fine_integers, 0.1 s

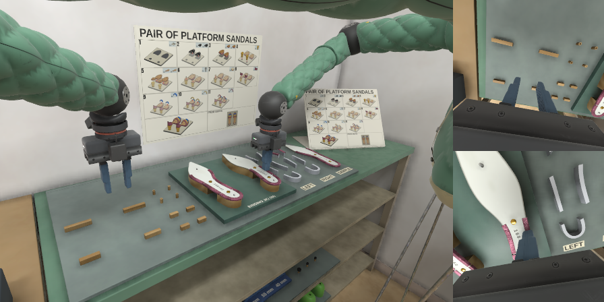R 593 -74 69, 0 0 -100, -29 -96 0, 0. L 709 382 131, 0 0 -100, -19 -98 0, 34. Camera 172 621 441, 61 -70 -37, -74 -67 4
59287,-7431,6934,31063,-4681,-52,0,70858,38176,13086,-31249,3074,13,3384

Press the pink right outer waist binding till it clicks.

59160,-7481,5816,31060,-4682,-58,18,70813,38172,13129,-31249,3074,15,3384
